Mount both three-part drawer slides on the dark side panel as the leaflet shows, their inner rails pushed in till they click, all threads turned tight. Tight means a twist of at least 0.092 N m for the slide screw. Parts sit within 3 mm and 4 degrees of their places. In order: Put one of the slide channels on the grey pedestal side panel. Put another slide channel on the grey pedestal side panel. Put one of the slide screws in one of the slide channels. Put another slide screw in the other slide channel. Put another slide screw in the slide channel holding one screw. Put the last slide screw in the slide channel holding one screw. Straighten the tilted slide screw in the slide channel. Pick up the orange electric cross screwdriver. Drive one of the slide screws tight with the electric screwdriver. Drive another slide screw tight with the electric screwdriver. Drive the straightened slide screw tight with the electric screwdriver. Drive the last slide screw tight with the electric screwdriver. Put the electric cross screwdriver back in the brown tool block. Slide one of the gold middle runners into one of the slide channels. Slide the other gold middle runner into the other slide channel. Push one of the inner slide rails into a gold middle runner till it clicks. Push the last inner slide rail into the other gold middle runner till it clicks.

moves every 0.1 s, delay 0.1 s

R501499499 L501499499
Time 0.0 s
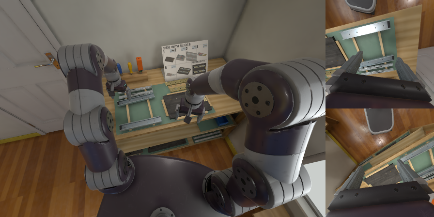C556 R529643328500600499401500515094e543537280 L437659374500600499401500515094e447556322

L502502498500503500500
L505508496500507500500
L510518492500514500500
L515528489501522500465
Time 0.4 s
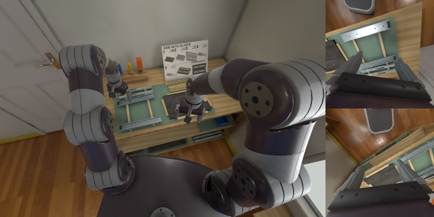C556 R530643328500600499401501516094e543537280 L439662373500600499403500523094e447557323

L519538485501530500500
L523546483501535500500
L525549482501538500500
L525550482501539501500
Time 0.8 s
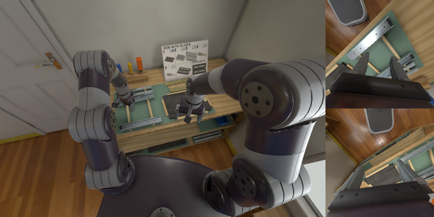C556 R530643328500600499401501516094e543537280 L447680367500600499424500565059e450563328

L523546483501536500500
L521541484501532500500
L516531488501524500500
L511519492501516500500
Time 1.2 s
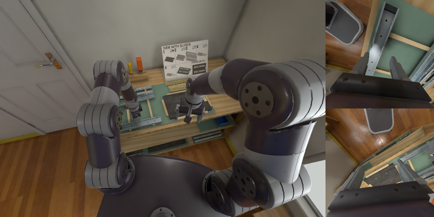C557 R530643328500600499401501516094e543537280 L457700360500600500466500594059e456576334

L506509495500508500500
L502503497500503500500
hold
hold
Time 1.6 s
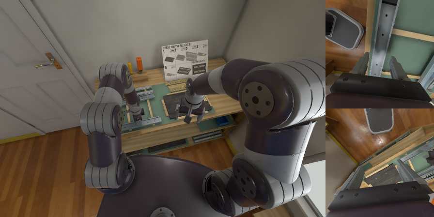C556 R529643328500600499401501516094e543537280 L459704358500600500477500597059e458580336

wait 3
L501498499
hold
hold
L500500499
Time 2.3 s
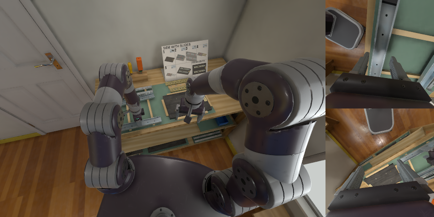C556 R530643328500600499401501516094e543537280 L459704359500600500476500597059e458580336

L500505499
L500511498
L499516498
L499518498
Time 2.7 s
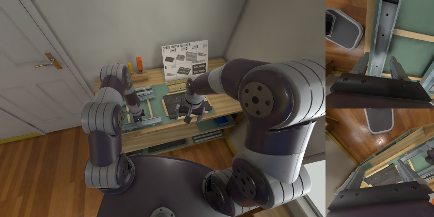C556 R530643328500600499401501516094e543537280 L459707358500600500476500597059e458582336

L500516498
L501511498
L501506498
hold
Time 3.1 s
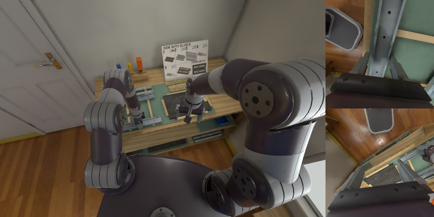C557 R530643328500600499401501516094e543537280 L459714358500600500476500597059e458589338

hold
L500498500500499500480
hold
L500499499
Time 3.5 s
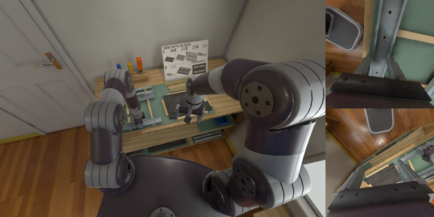C556 R530643328500600499401501516094e543537280 L459714358500600500476500597044e458589339

hold
L500498499
L500494499500500500493
L500488499500500500504
L500481499
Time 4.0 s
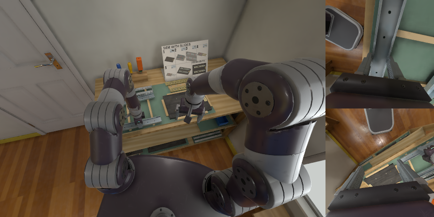C557 R530643328500600499401501516094e543537280 L458712358500600500476500597045e458588338

L501476499
L501479499
L500485499
L500492499
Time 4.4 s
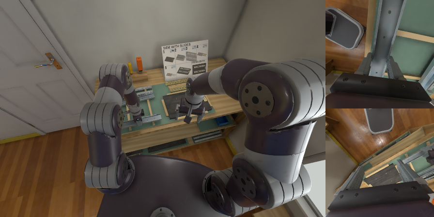C556 R529643328500600499401501516094e543537280 L458704358500600500476500597045e458581336

hold
hold
hold
hold
B501501496
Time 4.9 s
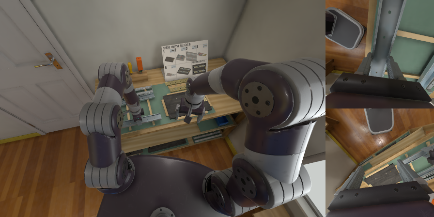C557 R530643328500600499401501516094e543537280 L458703358500600500476500597045e458579335

B502504488
R500500499 B503506479
B504508471
B505511463
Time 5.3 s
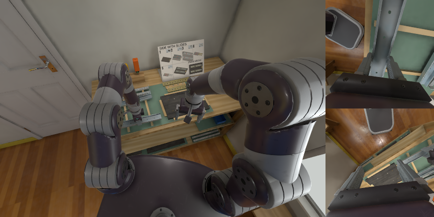C556 R529643328500600499401500516094e542538281 L458703358500600500476500597045e457580335

B506513456
B508515448
R500499499 B509517442
B510518436
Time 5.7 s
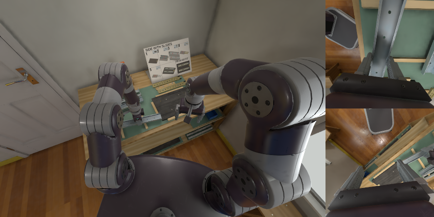C556 R529643328500600499401500516094e543538281 L458703358500600500476500597045e457580334

B510520431
B511521426
B512522423
B513522421
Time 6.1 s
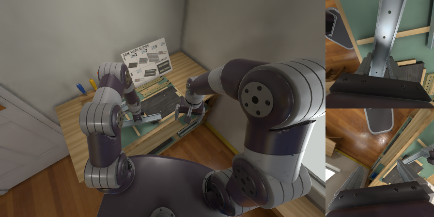C556 R529643328500600499401500516094e543537281 L459703358500600500476500597045e457580333

B513523419
B512523418
B512523418
B513523420
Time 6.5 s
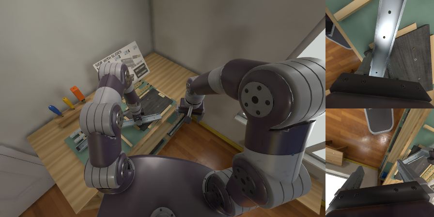C557 R530643328500600499401501516094e543538281 L459703358500600499476500597045e457580333

B512523422
B512521424
B511520428
B510519433
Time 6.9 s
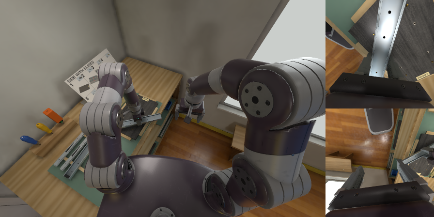C556 R530643328500600499401501516094e543537281 L459703358500600500476500597045e457580333

L501498499501500500500 B509518439
B509516444
B507514451
B506512458
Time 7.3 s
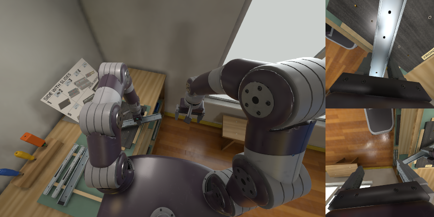C556 R530643328500600499401501516094e543537281 L459703358500600500476500597045e457579334

B505510466
B504508474
B502505483
B501502491
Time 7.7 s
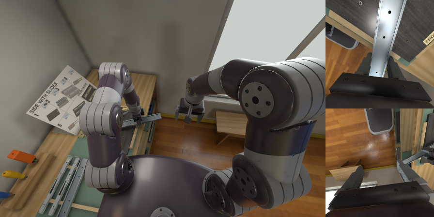C557 R529643328500600499401501516094e543537280 L459703358500600500476500597045e458579334

hold
hold
hold
hold
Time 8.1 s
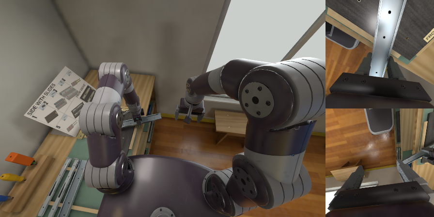C556 R529643328500600499401500516094e542537280 L458703358500600500476500597045e458579335

L499499499
L495499498500496500500
L488498497500491500500
L476498495500484500500
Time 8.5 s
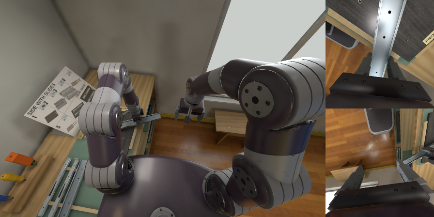C557 R529643328500600499401501516094e542537280 L457703358500600500471500596045e457579335

L465499493500477500500
L456499492500471500500
L449499491500466501500
L446499490500464501500
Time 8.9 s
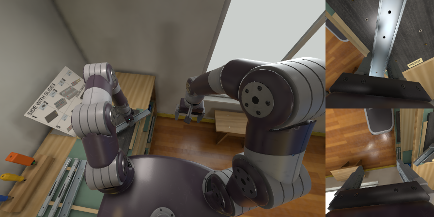C557 R529643328500600499401500516094e543537280 L441703355501600500438500578045e446579334

L446498490500464501500
L448498491500465501500
L453500491500468501500
L464506493500476500500
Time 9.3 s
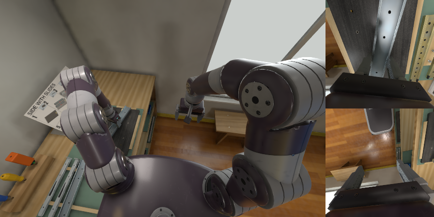C556 R530643328500600499401500516094e543537280 L418704352500600500406500535045e430580330

L476511496500484500500
L489512498500492501500
L497511499
L501506499
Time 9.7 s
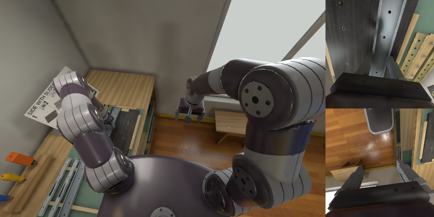C557 R530643328500600499401501516094e543537280 L409709350500600500401500515045e422585328

L501500499
hold
hold
L498499499
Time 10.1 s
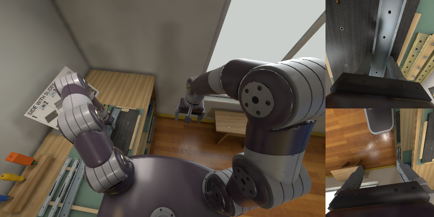C556 R530643328500600499401501516094e543537280 L409710350500600500401500515045e421587329

L497500500500499500500
L498499500
hold
L501500499
